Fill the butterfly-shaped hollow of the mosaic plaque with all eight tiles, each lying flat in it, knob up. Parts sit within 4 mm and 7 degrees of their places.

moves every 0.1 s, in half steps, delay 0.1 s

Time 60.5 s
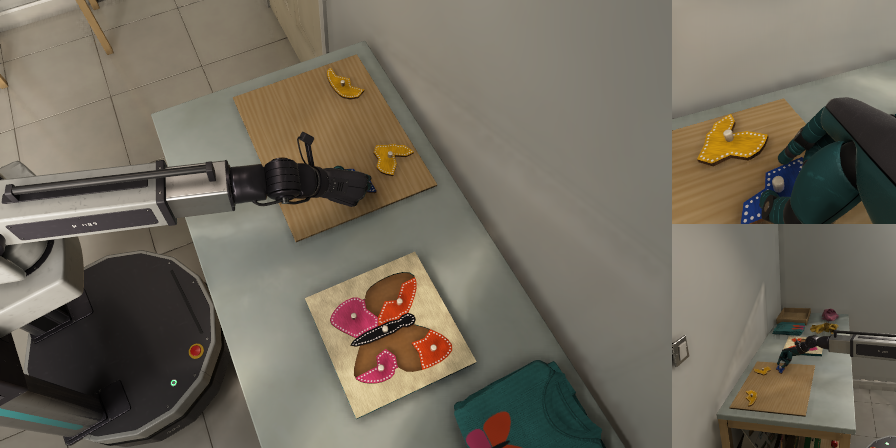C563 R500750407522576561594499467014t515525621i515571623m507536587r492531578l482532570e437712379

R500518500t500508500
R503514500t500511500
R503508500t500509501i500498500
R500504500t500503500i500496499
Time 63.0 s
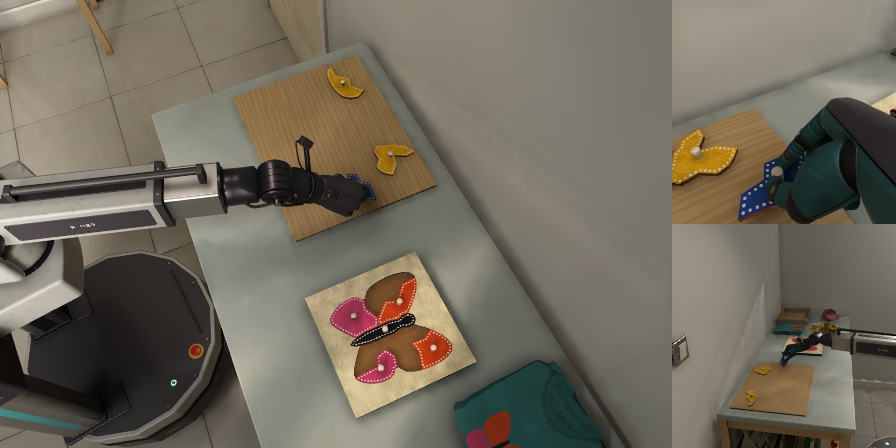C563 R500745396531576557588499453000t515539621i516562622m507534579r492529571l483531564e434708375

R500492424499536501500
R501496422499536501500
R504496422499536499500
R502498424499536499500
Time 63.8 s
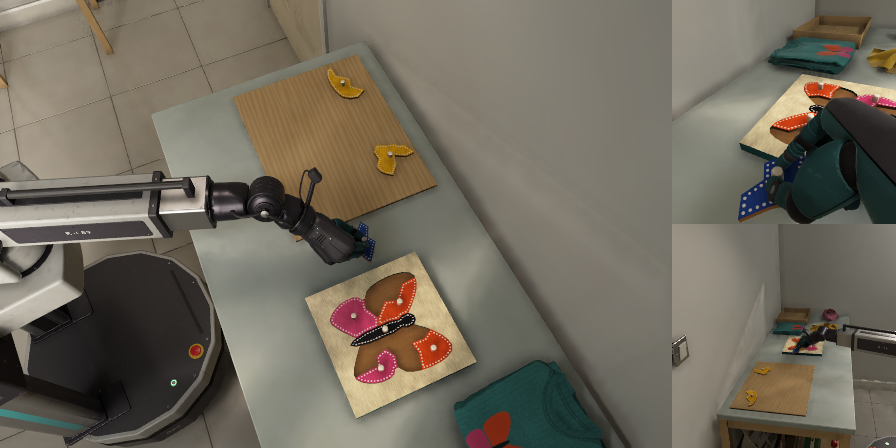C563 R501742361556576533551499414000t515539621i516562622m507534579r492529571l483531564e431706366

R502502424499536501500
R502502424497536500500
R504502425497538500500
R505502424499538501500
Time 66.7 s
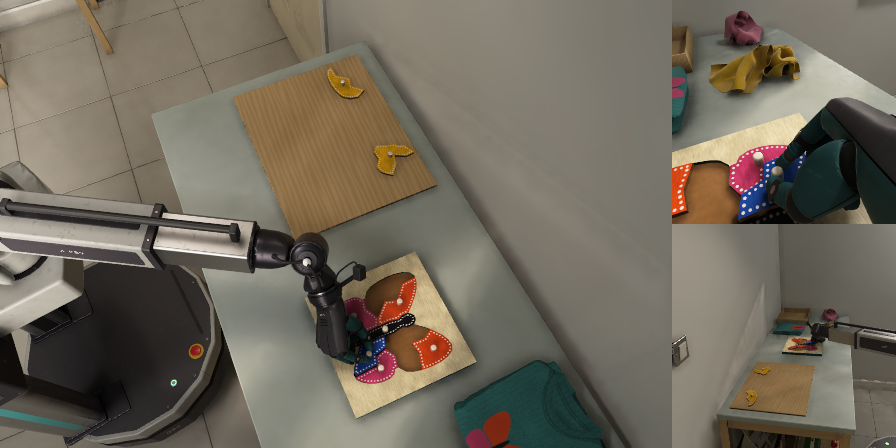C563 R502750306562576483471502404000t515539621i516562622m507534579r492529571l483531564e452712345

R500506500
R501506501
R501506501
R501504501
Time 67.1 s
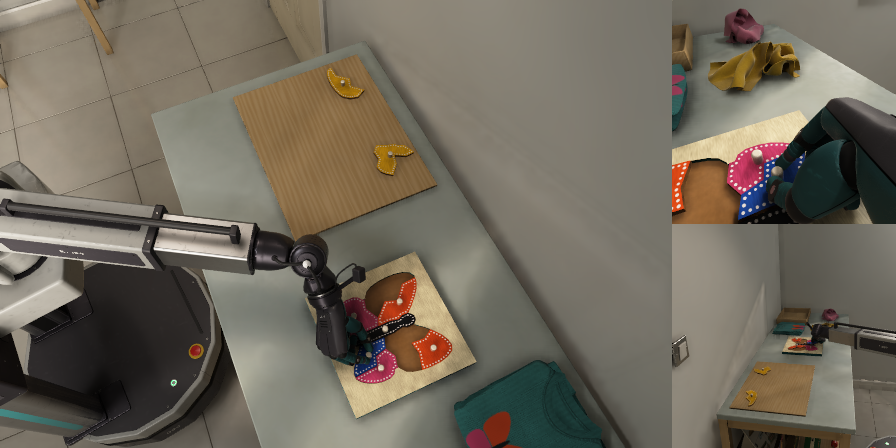C563 R502751306562576483471502404000t515539621i516562622m507534579r492529571l483531564e452713345

R500502500
R497502500501498499500
R499502501
hold
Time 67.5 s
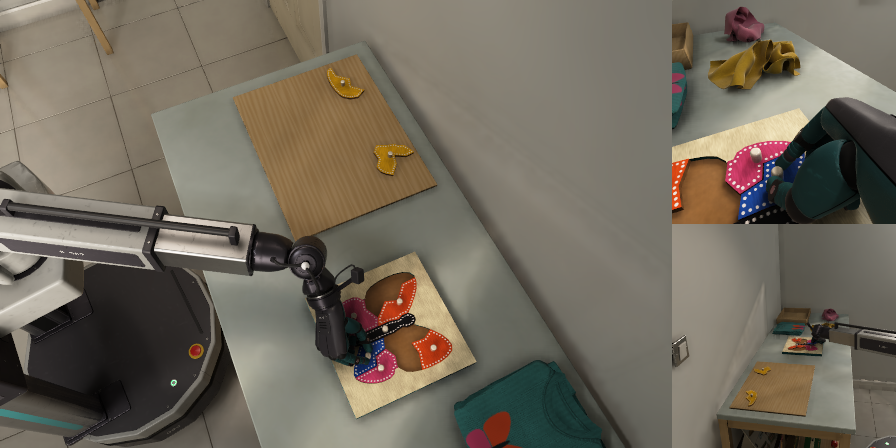C563 R502752306563576484472503404000t515539621i516562622m507534579r492529571l483531564e451714345

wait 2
Rt500502499i500498500r500500499
R500498500t500501500i500499500r500500499
Rt500499500i500501500r500500499
Rt500499500r499500500
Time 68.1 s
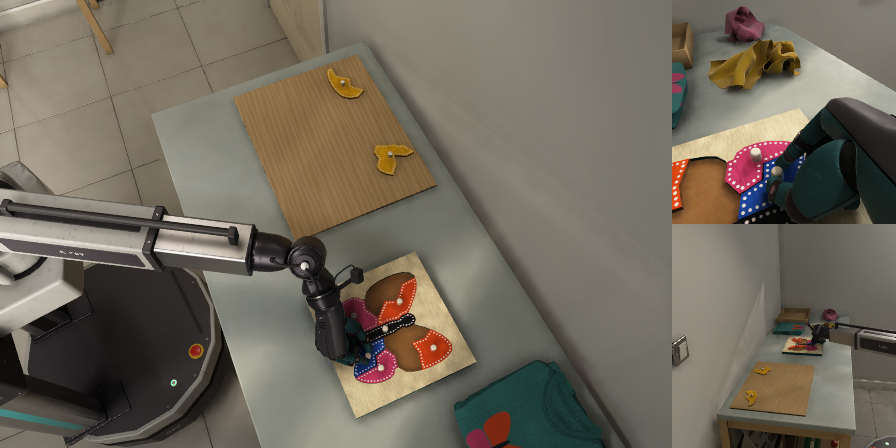C563 R502752306563576484472503404000t515538621i516563622m507534579r492530571l483531564e451714345

R501500501t500499500i500501500r499500500
Rt500498500i500502500r500500499
R501494501t500495500i500505500r500500499
R501486501t500490500i499508500m500501504r500501503l500500502
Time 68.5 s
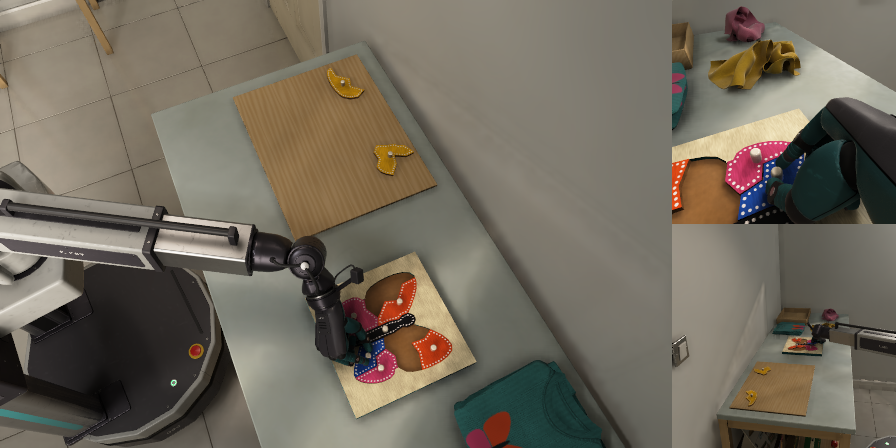C563 R502752306563576484472503404000t515537621i516564623m507534579r492530572l483531564e451714345

R501474504t500489500i499508500m500501506
R502466514499498501500t500491501m500501503l499501504
R506470538499492501500m500501503r500501503l500501504
R509480563500486500500i500501500m500501503r500501503l500501502
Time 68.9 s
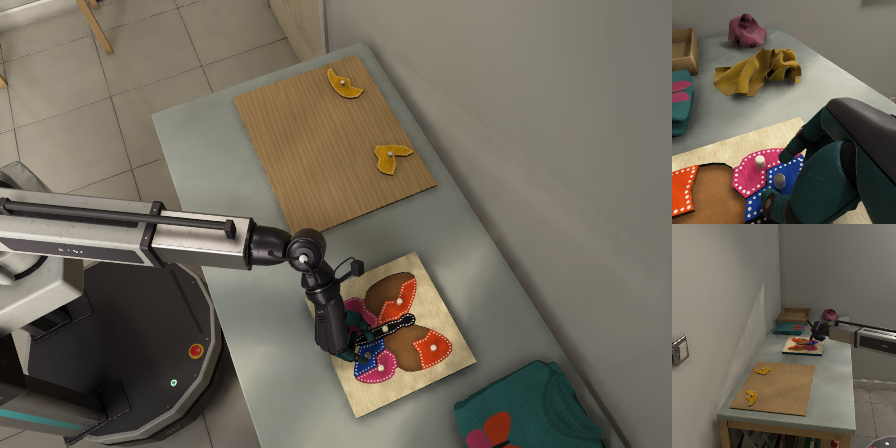C563 R502745310563576485475502403014t515525622i515572623m507535583r492531575l482532567e450708348

R512488580500482500500i500499500l500501502
R514492591500480500500i500498500l500501502
R514494599500478500500l500500503
R515496601500478500500
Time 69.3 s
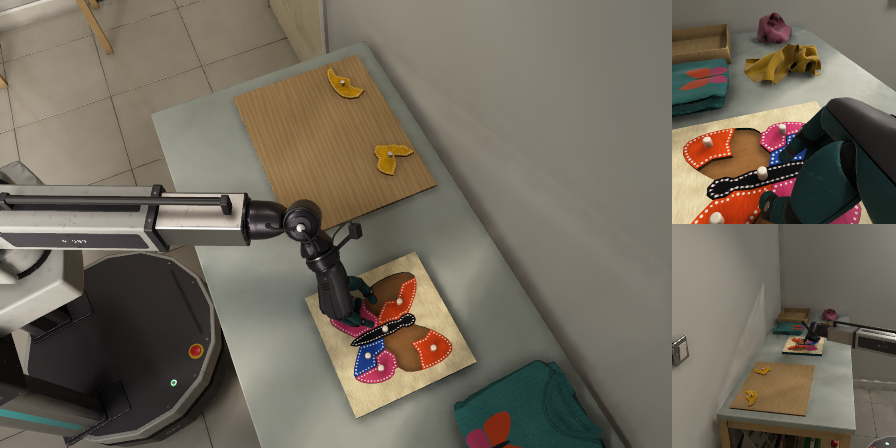C563 R505743327564576493487502401015t515524622i515571623m507536586r492531577l482533569e449706357

R515498601500478500500
R514500599500478500500
R514500599500476500500
R515498601500476500500
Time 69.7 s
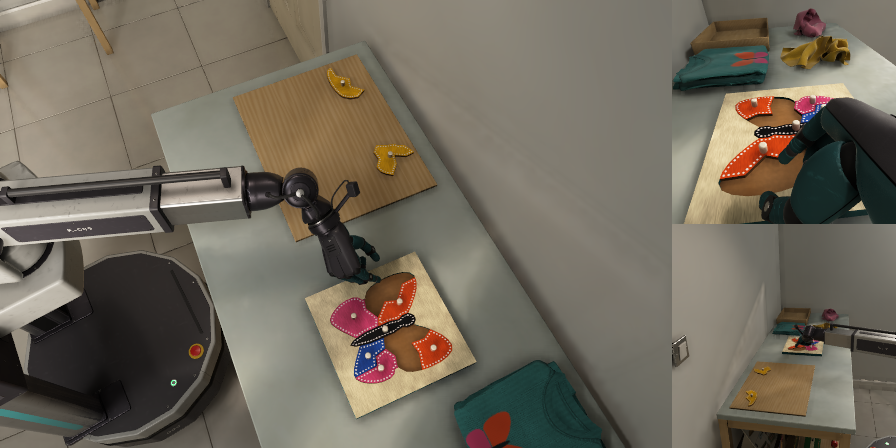C563 R508743349565576503504501400014t515524622i515571623m507536586r492532578l482532571e447706372

R515498601500478500500
R515500601500478500500
R514502599500476500500
R514502599500476500500
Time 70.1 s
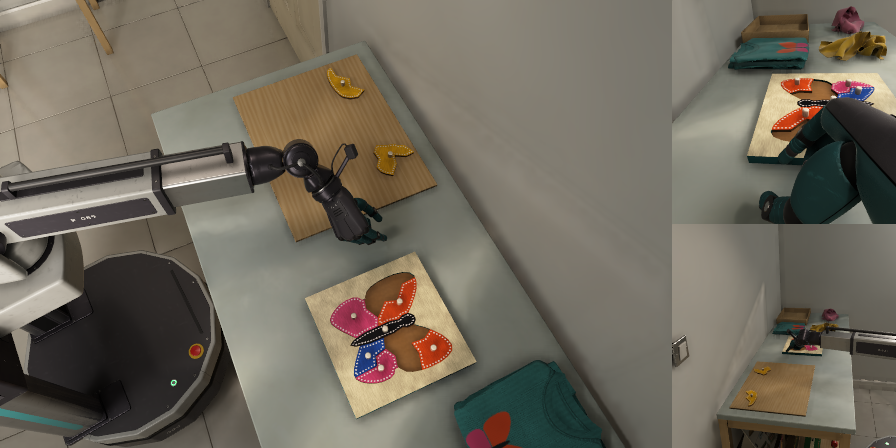C563 R511742373563577514521500402014t515524622i515571623m507536586r492532578l482532571e447706386

R515500598500478500500
R515502598500478500500
R515502601500478500500
R517504600500478500500
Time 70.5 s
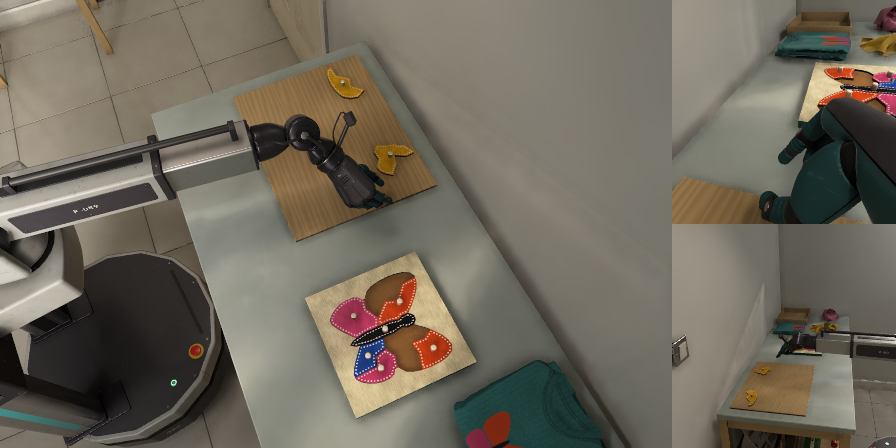C563 R514743395560577523537500407014t515524622i515571623m507536586r492532578l482532571e447706399

R515506595501478499500
R514508591501478499500
R512512580500480500500
R511516567500484500500
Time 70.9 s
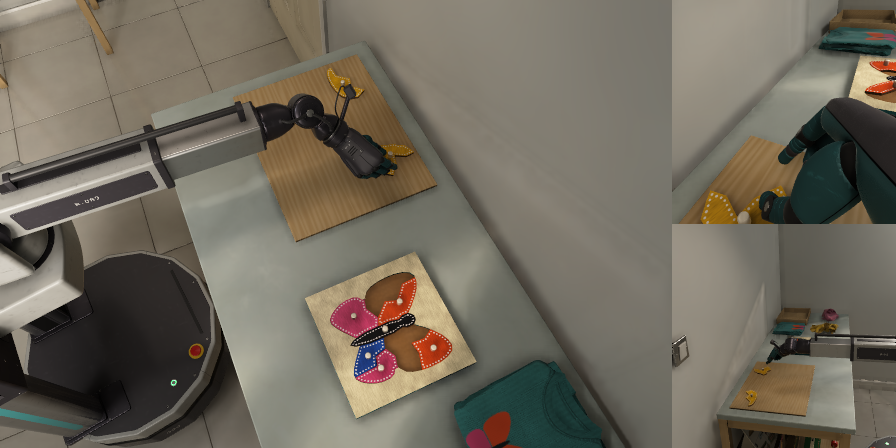C563 R517744416555577533551499414014t515524622i515571623m507536586r492532578l482532571e449707412

R507522543500490500500
R504526521
R501518507501498499500
hold
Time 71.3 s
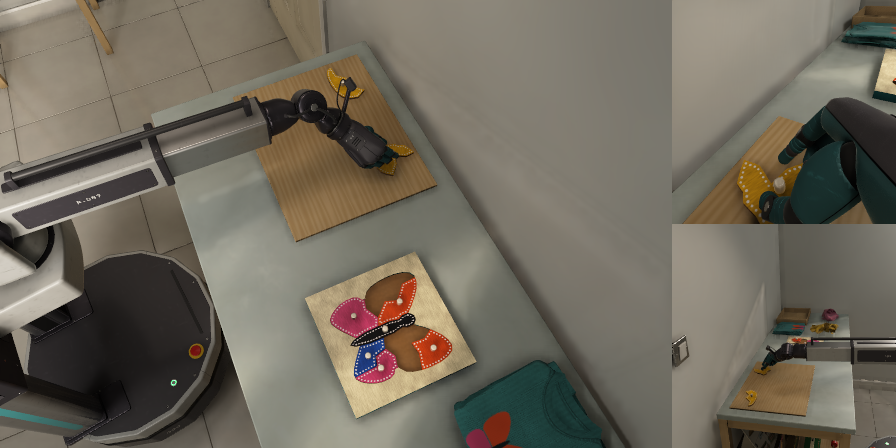C563 R518749425553577536557499418014t515524622i515571623m507536586r492532578l482532571e451712418

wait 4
R501500499
hold
hold
hold
R501510499t500504500i500499500
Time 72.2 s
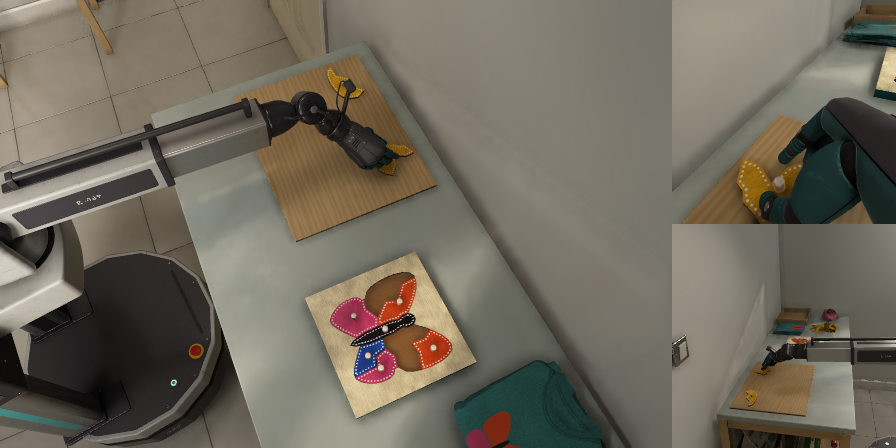C563 R518749425554576536557499418014t515524622i515571623m507536586r492532578l482532571e451712418

R501518499t500508500i500495500
R501518499t500511500i501492500
R500514500t500507500i501490499
Rt500505500i500496500
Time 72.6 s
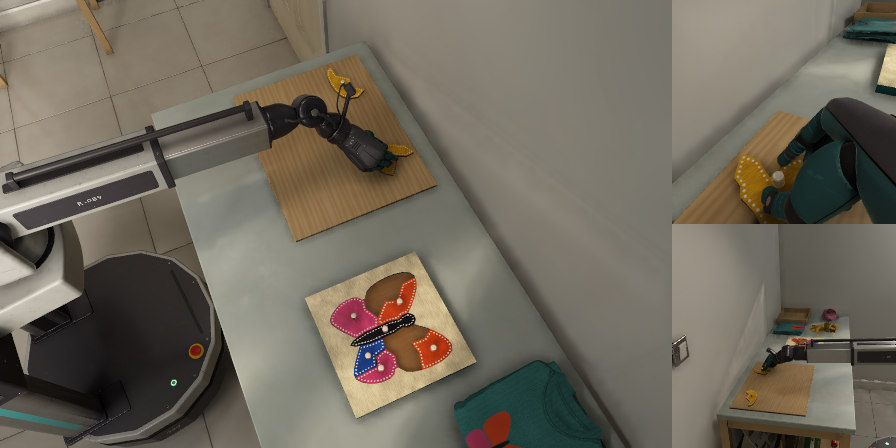C563 R518752424554576536557499418006t515530622i515567623m507536586r492532578l482532571e451715418

Rt500504500i500496500
Rt500500499
Rt500503498i501494499m500499498r500499497l501500498
Rm500498496r500499496l501499497
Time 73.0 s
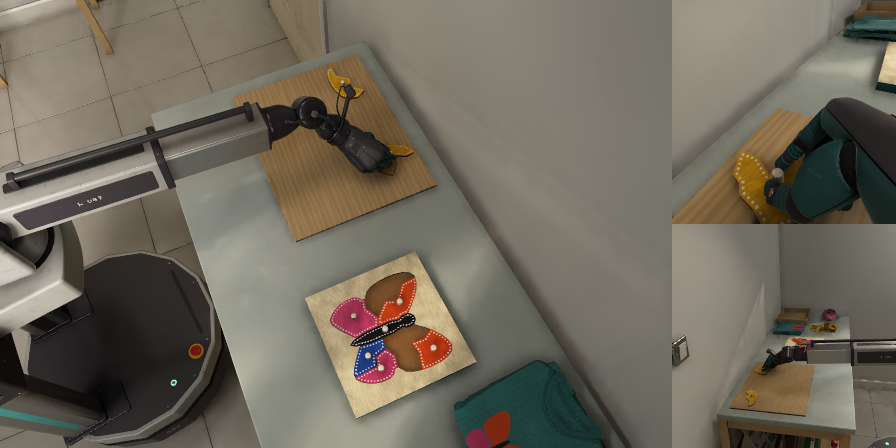C563 R518753425554576536557499418000t515536622i516561622m507536586r492532578l482532571e451715418

Rt500504499l502499496
Rt500505499m500499496r500499496l501499497
Ri500497499m500499497r500499496l501500497
Rm500499497r500499496
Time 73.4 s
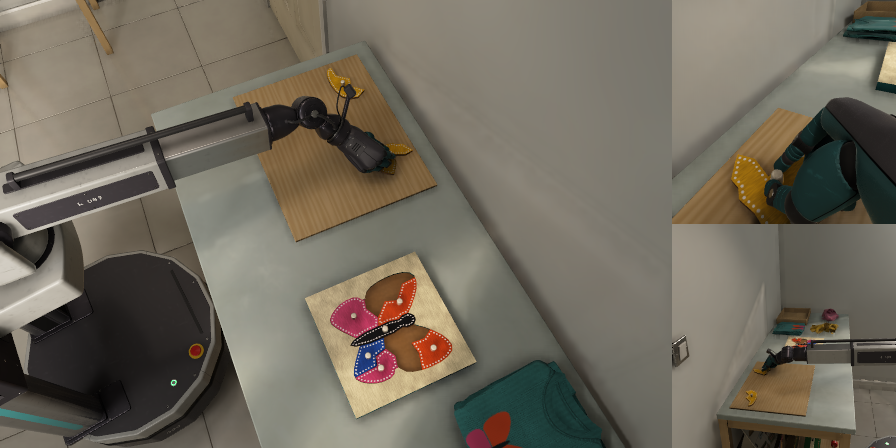C563 R518753425554576536557499418000t515536622i516559622m507534582r492530574l482531566e451715418

R501498499t501504499i501496499m500500497
R501492499
R502478490
R502468479500498500500
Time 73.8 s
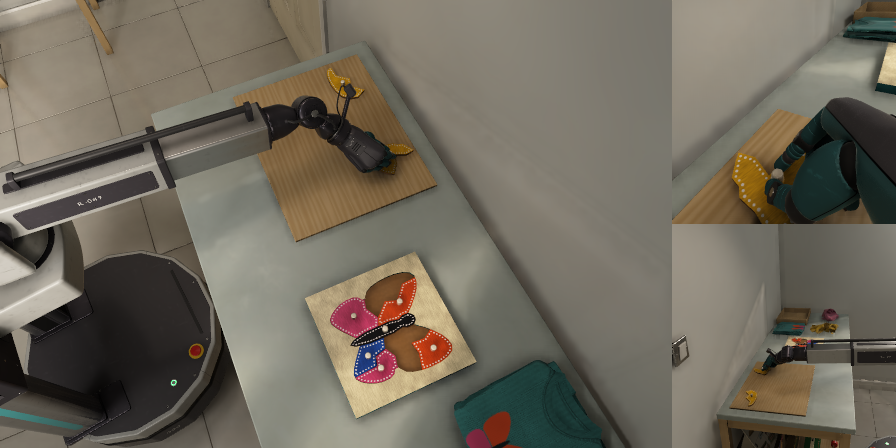C563 R518752424554576536557499418000t515536622i516560622m507534579r492530571l482531564e451715418

R503468456500494500500
R504470431500494500500
R504476408501492501500
R505484397500490500500
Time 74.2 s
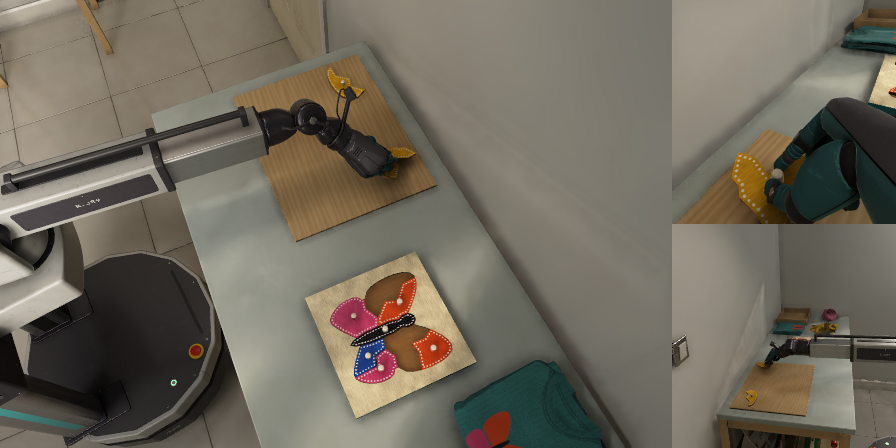C563 R519745415552576538559499420000t515536622i517559622m507534578r492530571l482531564e450709408

R505490391500492500500
R505492391500492500500
R505496391500490500500
R505498388500490500500
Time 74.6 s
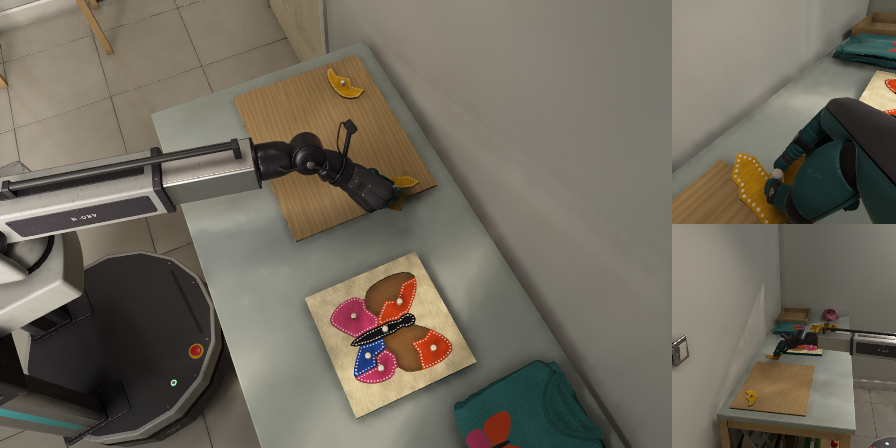C563 R519742391549576542565500424000t515536622i517559622m507534578r492530571l482531564e450706385

R505498391500492500500
R505498391500492500500
R506500390500492500500
R505500391500490500500
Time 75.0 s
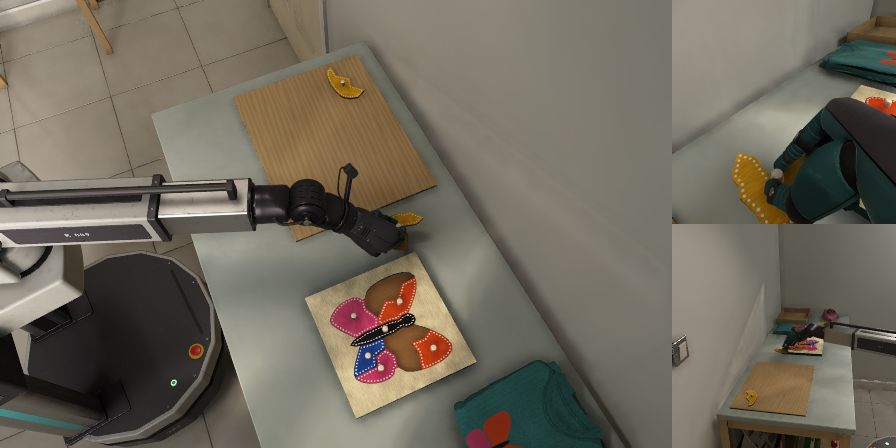C563 R520742367546576546571500429000t515536622i517559622m507534578r492530571l482531564e451706362

R505500391500490500500
R505500391500492500500
R505500388499492501500
R505502391499490501500
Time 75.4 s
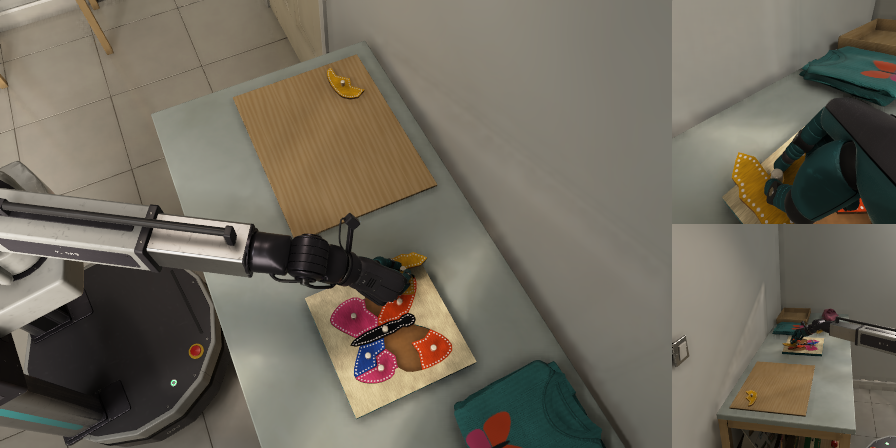C563 R521742342542576549576500435000t515536622i517559622m507534578r492530571l482531564e452706338

R506502393500490500500
R505504397500492500500
R504510414500494500500
R504518431500494500500
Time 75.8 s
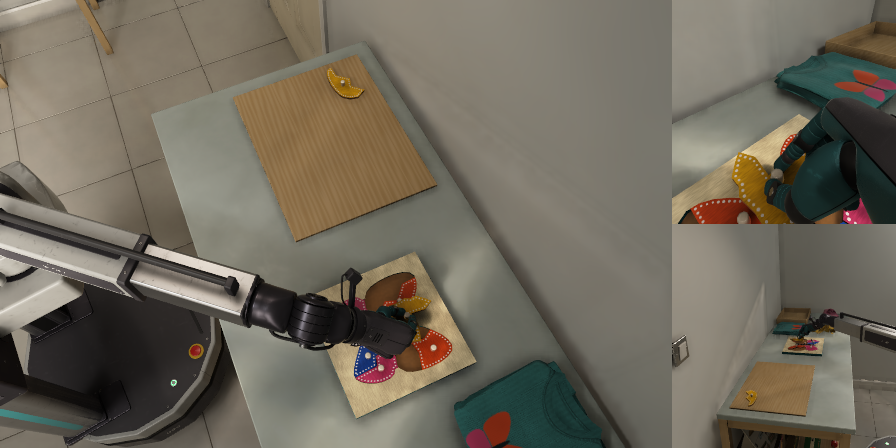C563 R521743318538576552580501440000t515536622i517559622m507534578r492530571l482531564e455706315

R501530463
R500536489
R501524501
hold
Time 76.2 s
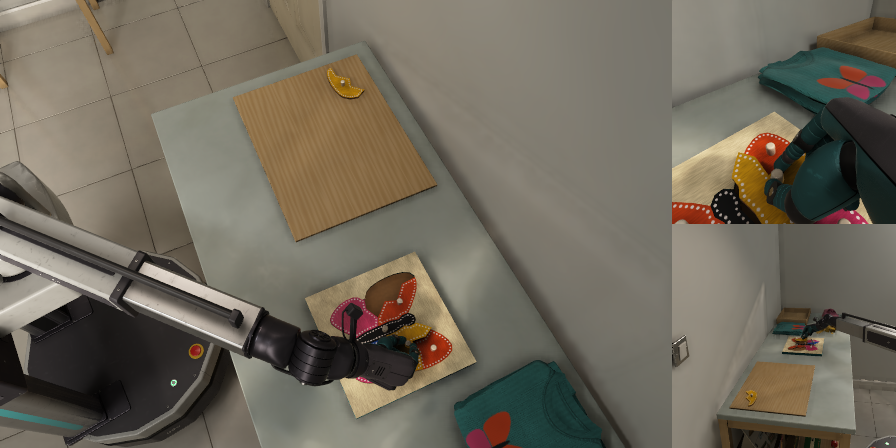C563 R522749309537576554582501443000t515536622i517559622m507534578r492530571l482531564e456711305

hold
R500500503
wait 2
R500500503
R501500504
